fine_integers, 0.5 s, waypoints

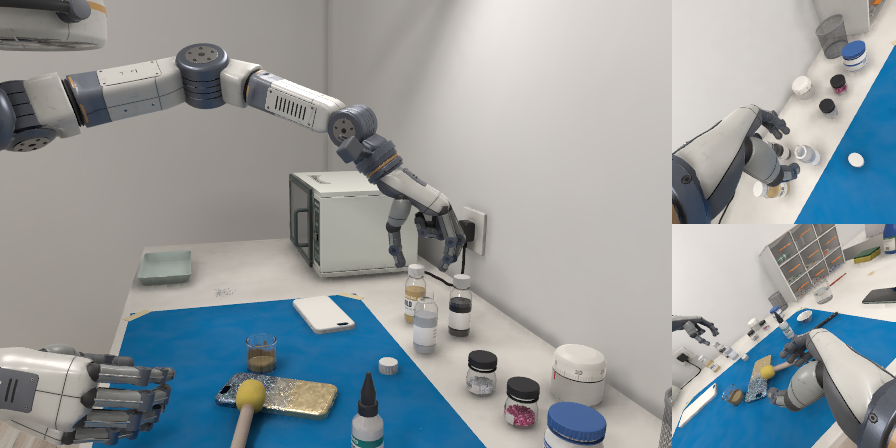R 409 79 93, 8 93 -36, 100 -8 3, 50, tips 15 15 124, 21 79 125, 4 79 125, -12 80 122, -27 82 109. L 571 456 143, 3 1 -100, -96 -26 -3, 47, tips 15 -16 124, 24 -78 125, 6 -78 125, -10 -40 66, -21 -39 60. Camera 841 -260 370, -49 84 -22, 86 50 0
40938,7854,9338,-15322,-14473,-10878,4964,1537,1454,12386,2100,7940,12511,402,7896,12485,-1245,7977,12174,-2746,8184,10926,57140,45635,14339,-24783,18930,-333,4728,1512,-1560,12414,2367,-7774,12523,601,-7802,12539,-1008,-4001,6584,-2144,-3913,5968

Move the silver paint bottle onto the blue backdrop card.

41021,9428,6315,-14547,-13605,-11644,5000,1501,1428,12378,2097,7958,12512,404,7913,12489,-1247,8041,12174,-2740,8182,10946,57962,45807,12497,-25132,18321,-374,4753,1523,-1529,12417,2364,-7791,12525,639,-7787,12523,-1013,-4008,6565,-2113,-3948,5958
